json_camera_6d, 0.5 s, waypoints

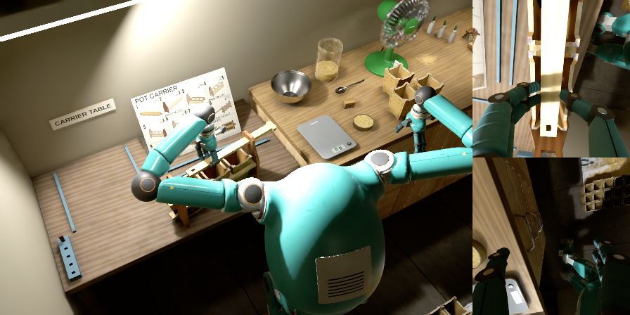R 675 -60 1743, 3 67 74, 33 70 -64, 126, tips 0 -76 146, 12 74 147, -12 74 147. L -100 12 1619, 2 66 75, 61 59 -53, 24, tips 0 20 145, 12 -21 146, -12 -21 146. Base. Camera 1443, -2 -66 -75
{"right": {"position": [0.675, -0.060, 1.743], "rotation": [0.945, -0.259, 0.199, 0.325, 0.697, -0.639], "gripper": 0.126, "thumb": [0.000, -0.076, 0.146], "index": [0.012, 0.074, 0.147], "middle": [-0.012, 0.074, 0.147]}, "left": {"position": [-0.100, 0.012, 1.619], "rotation": [0.793, -0.469, 0.389, 0.609, 0.589, -0.532], "gripper": 0.024, "thumb": [0.000, 0.020, 0.145], "index": [0.012, -0.021, 0.146], "middle": [-0.012, -0.021, 0.146]}, "base": [0.000, 0.000, 0.000]}

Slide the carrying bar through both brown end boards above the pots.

{"right": {"position": [0.674, -0.060, 1.743], "rotation": [0.945, -0.260, 0.198, 0.325, 0.697, -0.639], "gripper": 0.126, "thumb": [0.000, -0.076, 0.146], "index": [0.012, 0.074, 0.147], "middle": [-0.012, 0.073, 0.147]}, "left": {"position": [-0.131, 0.031, 1.604], "rotation": [0.794, -0.465, 0.393, 0.608, 0.584, -0.537], "gripper": 0.009, "thumb": [0.000, -0.003, 0.135], "index": [0.012, -0.005, 0.140], "middle": [-0.012, -0.003, 0.140]}, "base": [0.000, 0.000, 0.000]}
